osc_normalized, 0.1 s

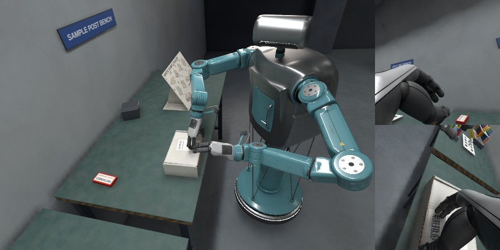R 502 48 899, -18 -15 -97, 75 62 -24, 68, tips 15 6 125, 22 89 126, 4 88 125. L 541 211 1009, 67 -60 -44, -68 -27 -68, 20, tips 15 -29 125, 21 -64 125, 4 -64 125. Base. Camera 677 800 1604, -14 -78 -61, -96 25 -10

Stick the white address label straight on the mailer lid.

[-0.001, -0.023, 0.057, 0.000, 0.000, 0.000, -0.44, 0.000, 0.000, 0.000, 0.000, 0.000, 0.000, 0.000, 0.000, 0.000, 0.000, 0.000, 0.000, 0.000, 0.000, 0.000, 0.59, 0.000, 0.000, 0.000, 0.000, 0.000, 0.000, 0.000, 0.000, 0.000, 0.000, 0.000, 0.000]
